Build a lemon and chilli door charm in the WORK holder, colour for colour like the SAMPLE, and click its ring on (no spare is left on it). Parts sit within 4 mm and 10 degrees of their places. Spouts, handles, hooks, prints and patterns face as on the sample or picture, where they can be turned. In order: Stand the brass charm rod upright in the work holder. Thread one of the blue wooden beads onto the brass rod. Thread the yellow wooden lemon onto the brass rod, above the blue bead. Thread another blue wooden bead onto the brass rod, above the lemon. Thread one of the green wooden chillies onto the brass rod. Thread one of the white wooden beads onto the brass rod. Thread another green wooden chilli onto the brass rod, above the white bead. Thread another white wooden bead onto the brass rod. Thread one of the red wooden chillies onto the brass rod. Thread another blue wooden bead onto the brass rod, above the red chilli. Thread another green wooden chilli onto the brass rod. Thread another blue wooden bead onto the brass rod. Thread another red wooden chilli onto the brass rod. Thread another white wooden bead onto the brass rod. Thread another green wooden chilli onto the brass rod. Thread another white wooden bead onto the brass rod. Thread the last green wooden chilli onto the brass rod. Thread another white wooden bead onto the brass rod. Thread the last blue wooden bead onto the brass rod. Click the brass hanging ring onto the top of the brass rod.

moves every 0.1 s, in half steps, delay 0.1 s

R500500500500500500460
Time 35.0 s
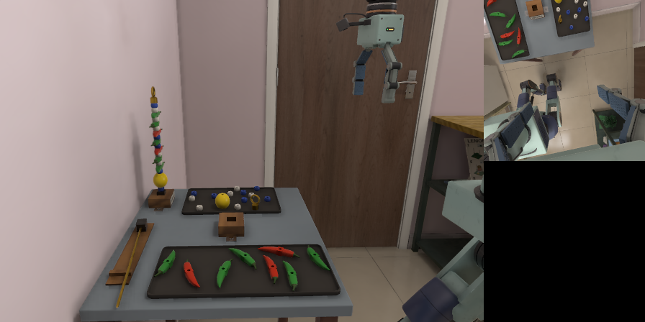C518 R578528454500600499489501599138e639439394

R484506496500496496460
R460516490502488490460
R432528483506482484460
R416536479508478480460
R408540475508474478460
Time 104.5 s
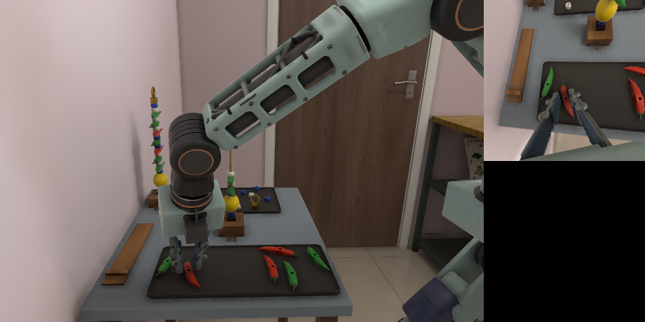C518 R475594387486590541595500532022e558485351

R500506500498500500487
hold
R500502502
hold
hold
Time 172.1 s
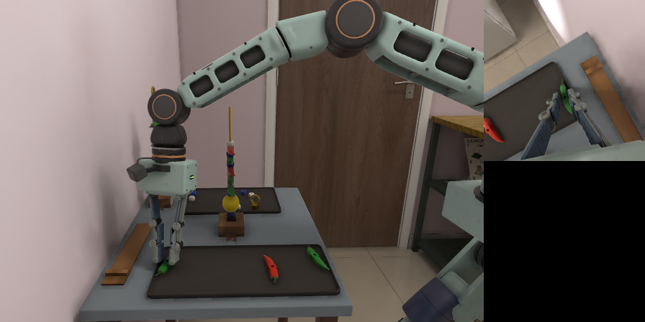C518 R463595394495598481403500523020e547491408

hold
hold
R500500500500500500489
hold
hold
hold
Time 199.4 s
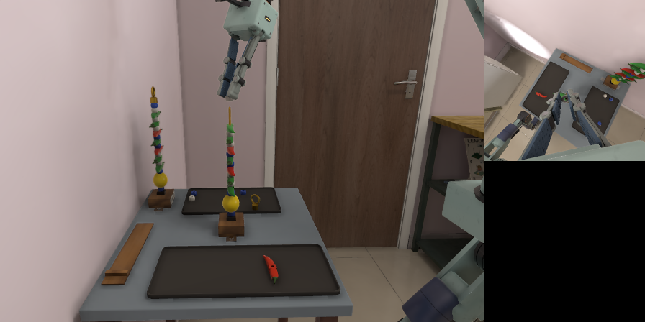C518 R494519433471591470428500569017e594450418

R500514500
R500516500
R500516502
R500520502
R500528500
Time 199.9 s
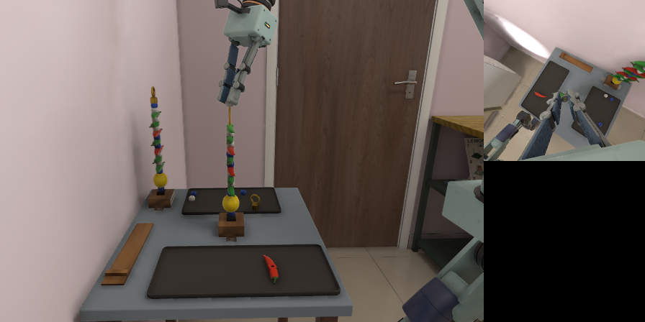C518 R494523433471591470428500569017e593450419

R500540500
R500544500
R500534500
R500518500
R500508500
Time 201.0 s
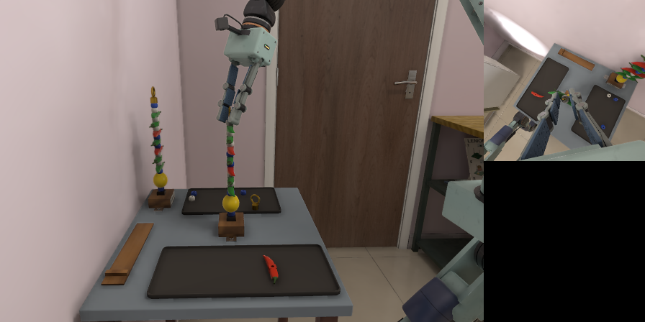C518 R494533433471591470428500569025e592451420

hold
hold
R516486516
R532474534
R544478556
R543498572500502500500
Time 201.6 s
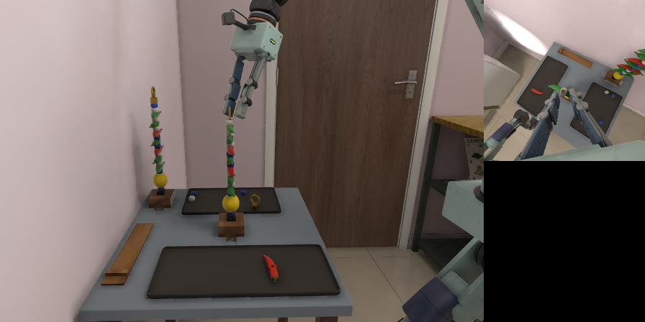C518 R500529440471591470428500570025e596450420

R533528578
R523554574500502500500
R511572570500504500500
R505578564500506500500
R500582558500506500500
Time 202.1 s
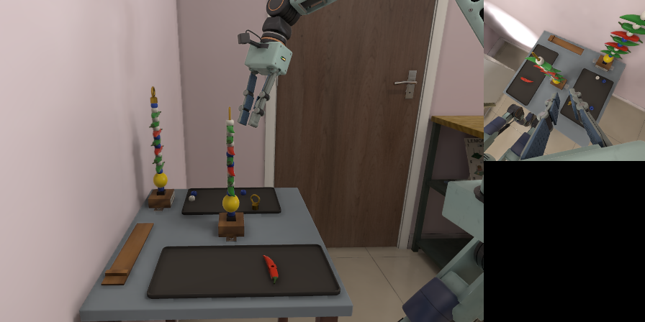C518 R505543460470591471430500572025e594455431

R496586550502506500500
R494590548502506500500
R492590546502508500500
R490590544500510500500
R490588542500510500500
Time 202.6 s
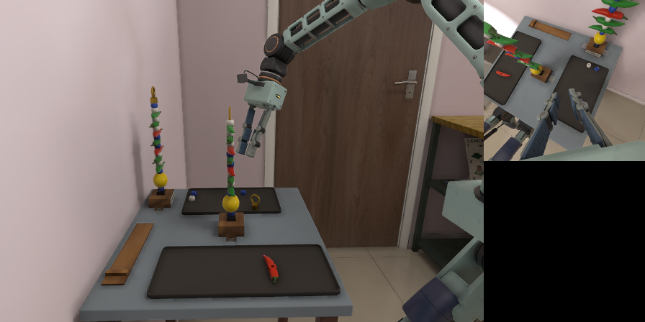C518 R503568473468591473435500576025e587467443

R490588544502508500500
R492586546502508500500
R496574540502510500500
R498556532502508502500
R498528518502504502500
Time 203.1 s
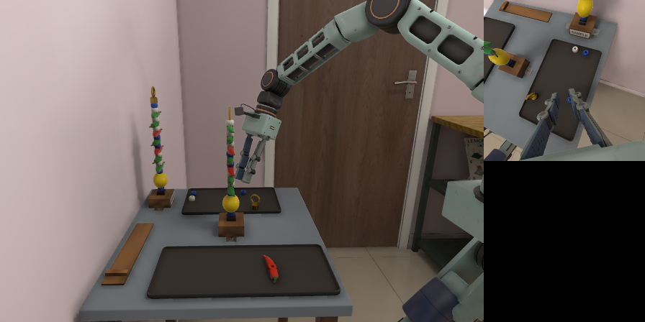C518 R501588484467591475441500581025e582480452

R498510506500502500500
hold
hold
R502514500
R500528500
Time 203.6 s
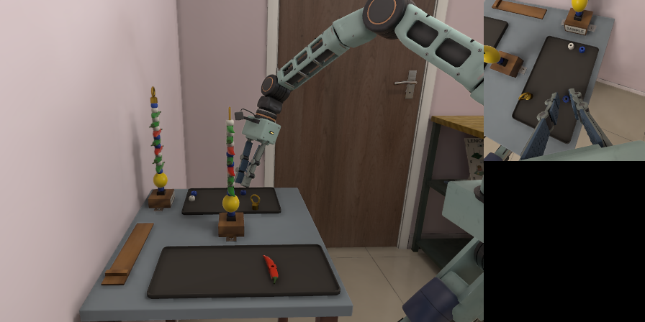C518 R501591485466591476441500581025e582482453

R500532500
R500522500
R500512498
R500506500500500500487
hold
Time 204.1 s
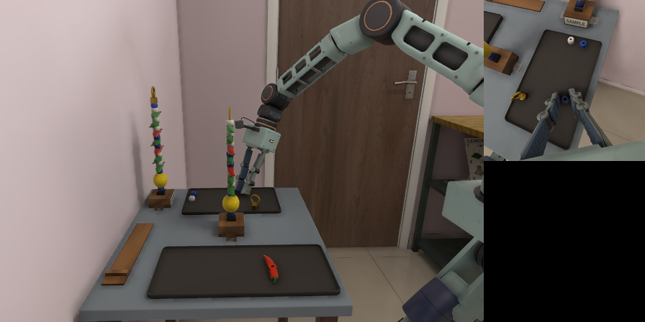C518 R501596484466591476441500581022e581485454

R500502500
hold
hold
R500472498500502500494
R498440494
R496414480500504500500
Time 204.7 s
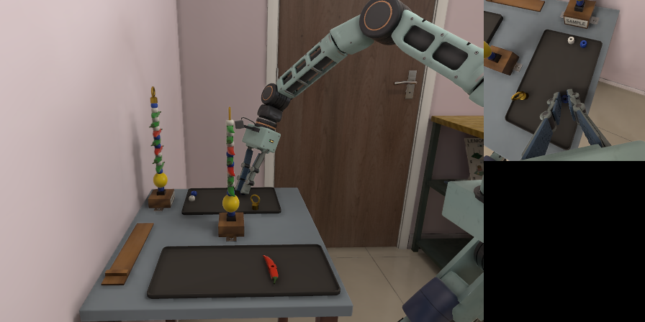C518 R501592484466591476442500582016e582481452

R494408464500506500500
R492402456500508500500
R494402452500510498500
R496404450498510498500
R496404448498508500500
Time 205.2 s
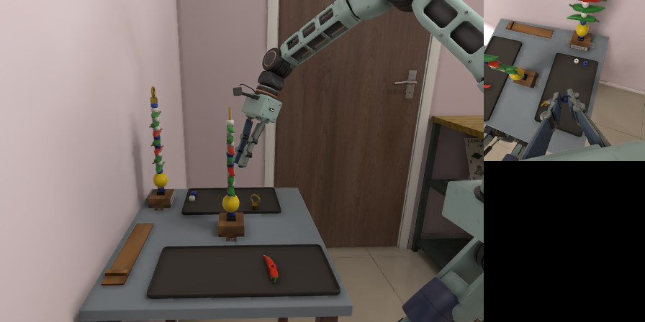C518 R500567474464591480449499586016e587463438

R496404448498510500500
R496406448500510500500
R496408448500510500500
R496408446498512500500
R494410442498512500500
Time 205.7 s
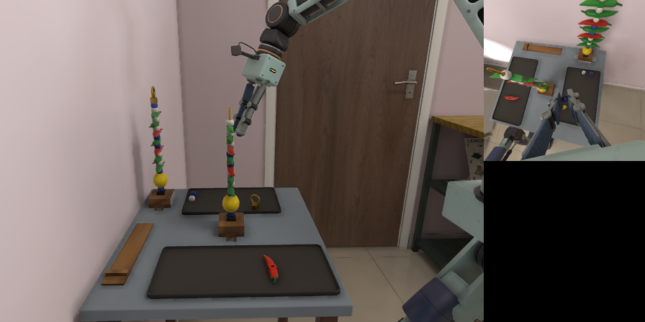C518 R499541459462591483458499591016e595451422

R493414434500512500500
R489426426500512500500
R485438420498512500500
R481460424498512500500
R481482436500510500500
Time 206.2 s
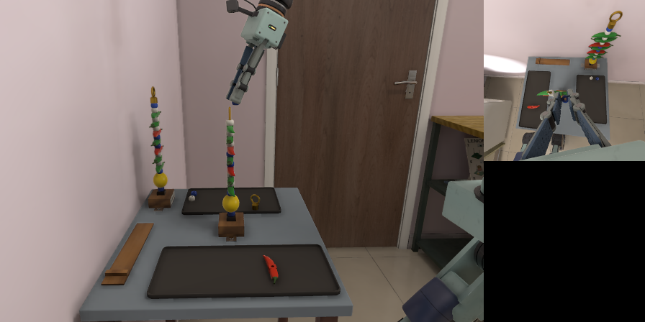C518 R496520440460591488469499595016e601444408

R486496462
hold
R500500500498500500500
hold
R500500500
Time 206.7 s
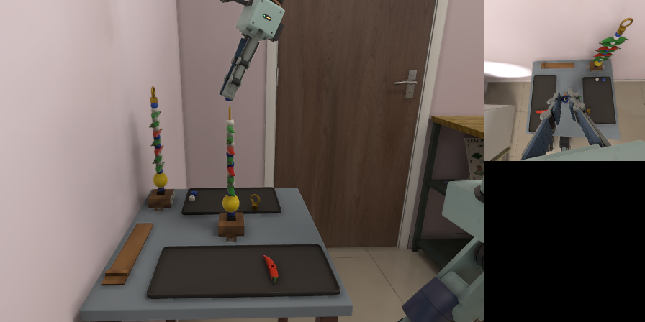C518 R494519433459591489473500596016e602444406

R500502502
R500508502
R500514500
R500516500
R500520500
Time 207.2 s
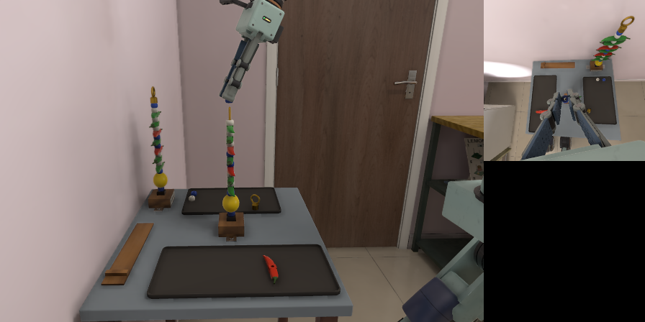C518 R494521433459591489472500596016e601444407

R500528500
R500538500
R500534500
R500522500
hold
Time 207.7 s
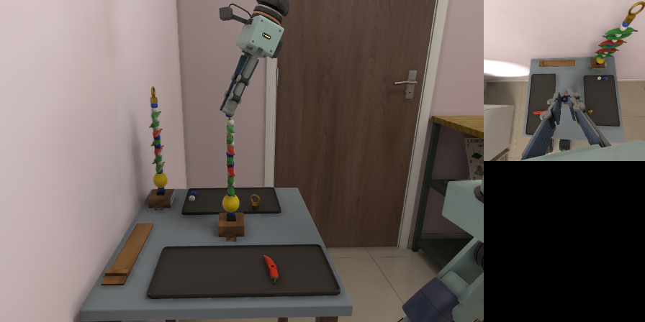C518 R494529433459591489472500596016e600444408

hold
R500500500
hold
R500500500500500500510
R500500500500500500509
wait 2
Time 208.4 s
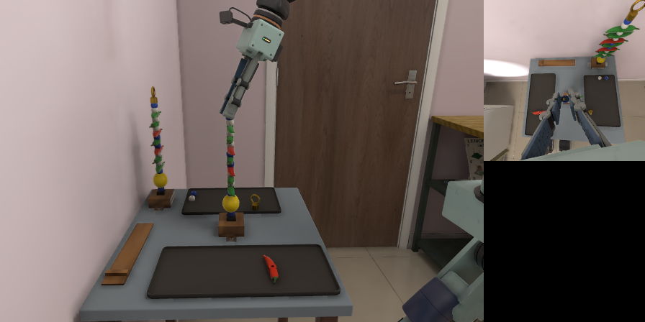C518 R494530433459591489472500596025e600445408

hold
hold
R522486506
R546478514500502498500
R558494530502510492500
R554526544504518486500
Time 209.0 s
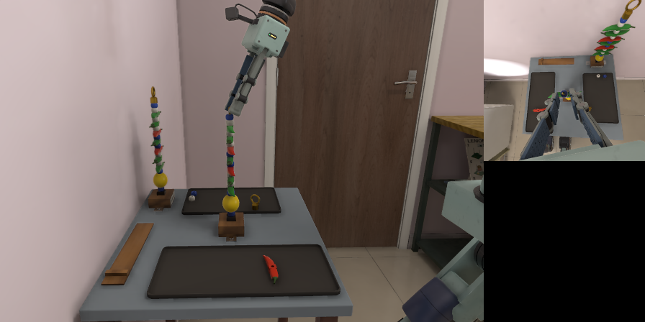C518 R500527436460591490474500597025e605443405

R550552554502524482500
R544564556502528480500
R538572556502530480500
R534576552502530480500
R528580548500530480500
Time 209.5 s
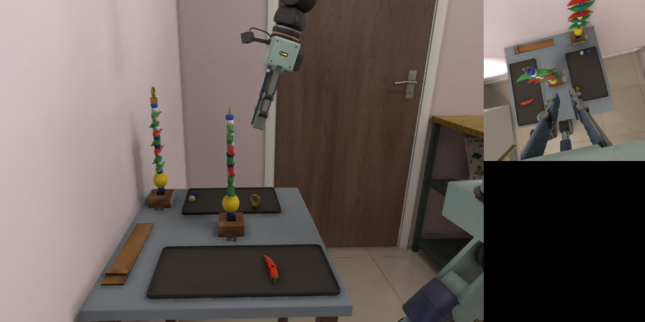C518 R512542450475597500499500600025e600445410

R520586542500530482500
R502594530498530482500
R486596516498530484500
R474598506498532484500
R470594502496530486500
